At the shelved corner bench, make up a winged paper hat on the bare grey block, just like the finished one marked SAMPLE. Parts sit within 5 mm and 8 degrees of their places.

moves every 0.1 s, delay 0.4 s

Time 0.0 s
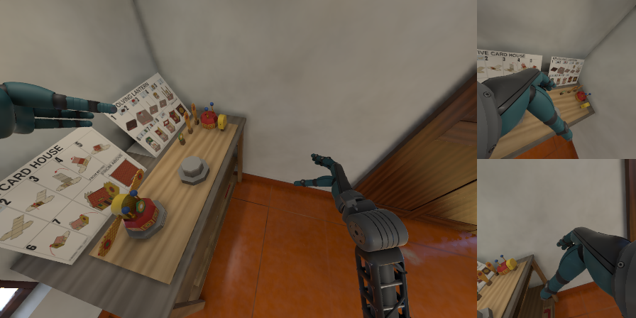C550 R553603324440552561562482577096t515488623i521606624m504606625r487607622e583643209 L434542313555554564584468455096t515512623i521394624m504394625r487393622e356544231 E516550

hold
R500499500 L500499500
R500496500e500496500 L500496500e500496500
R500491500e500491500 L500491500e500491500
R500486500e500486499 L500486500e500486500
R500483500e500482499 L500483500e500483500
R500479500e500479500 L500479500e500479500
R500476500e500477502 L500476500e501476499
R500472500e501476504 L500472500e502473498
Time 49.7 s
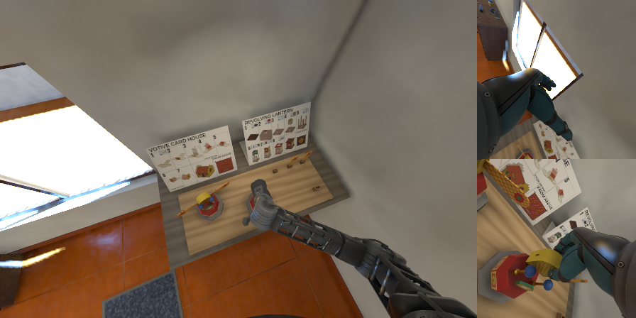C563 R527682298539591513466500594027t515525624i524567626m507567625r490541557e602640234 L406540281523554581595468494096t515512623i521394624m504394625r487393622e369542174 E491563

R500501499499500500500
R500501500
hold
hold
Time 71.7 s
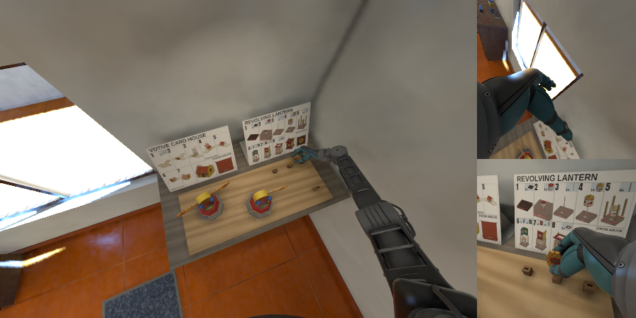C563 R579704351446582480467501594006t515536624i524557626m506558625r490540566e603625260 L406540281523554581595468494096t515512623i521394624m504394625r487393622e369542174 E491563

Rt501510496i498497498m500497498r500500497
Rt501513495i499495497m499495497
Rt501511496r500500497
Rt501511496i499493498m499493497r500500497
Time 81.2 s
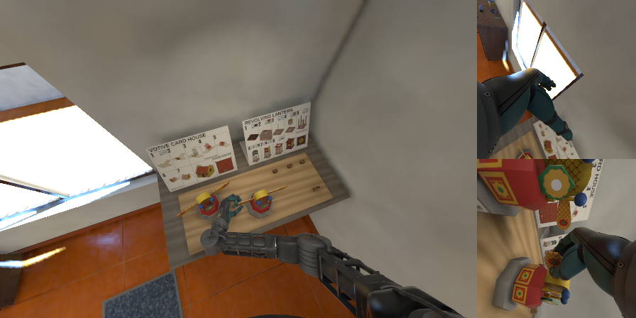C563 R501697287577554534464492593016t515531624i524563625m506563625r490540565e560647239 L406540281523554581595469494096t515512623i521394624m504394625r487393622e369542174 E491563

R502463488498500507500e515506483
R507459482497500510500e520510470
R511457480496500512500e521509466
R513457480496500513500e519507464
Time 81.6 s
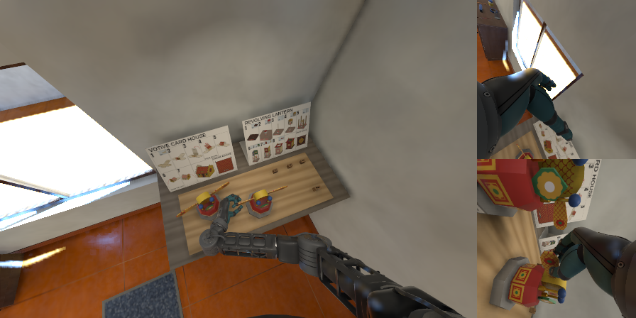C563 R500692286576555533465492593016t515531624i524563625m506563625r490540566e561647239 L406540281523554581595469494096t515512623i521394624m504394625r487393622e369542174 E491563

R512460481497500512500e515504470
R509469484497500509500e508503475
R506478490498500506500e503502479
R503489495e500501486
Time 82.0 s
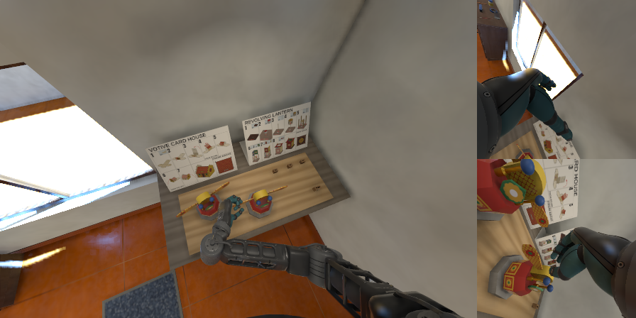C563 R502675279566569530466492594016t515531624i524563625m506563625r490540566e570650226 L406540281523554581595468494096t515512623i521394624m504394625r487393622e369542174 E491563

hold
R500500500
hold
hold
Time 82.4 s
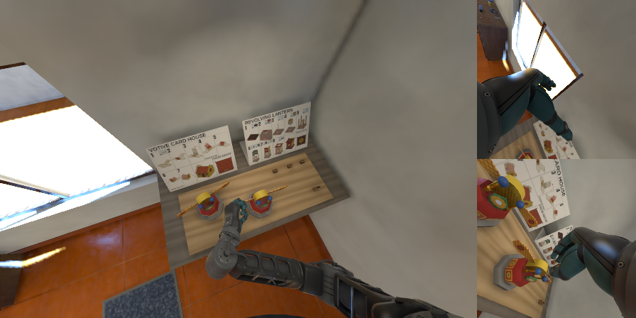C563 R506663273557578527467491594016t515531624i524563625m506563625r490540566e572651217 L406540281523554581595468494096t515512623i521394624m504394625r487393622e369542174 E491563

hold
hold
hold
hold
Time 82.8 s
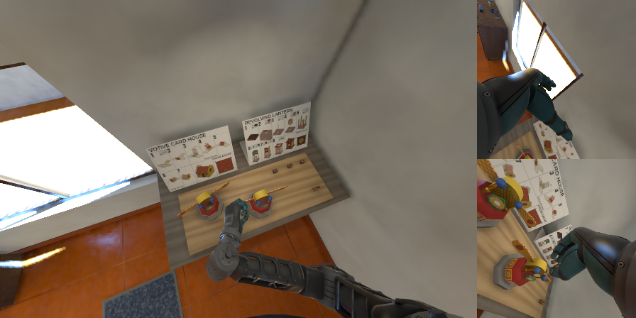C563 R506663273557577528467491594016t515531624i524563625m506563625r490540566e572651217 L406540281523554581595468494096t515512623i521394624m504394625r487393622e369542174 E491563

hold
hold
hold
hold
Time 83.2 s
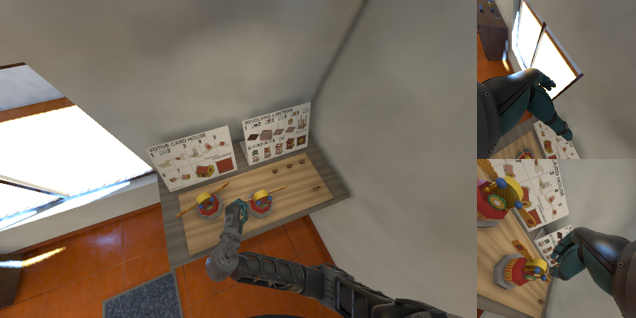C563 R506663273557577528467491594016t515531624i524563625m506563625r490540566e572651217 L406540281523554581595469494096t515512623i521394624m504394625r487393622e369542174 E491563

hold
hold
hold
hold
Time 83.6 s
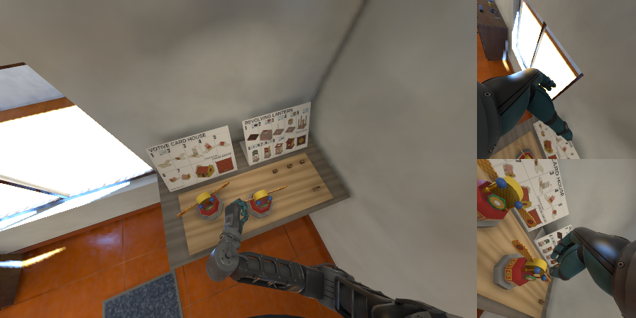C563 R506663273557577528467491594016t515531624i524563625m506563625r490540566e572651217 L406540281523554581595469494096t515512623i521394624m504394625r487393622e369542174 E491563

done
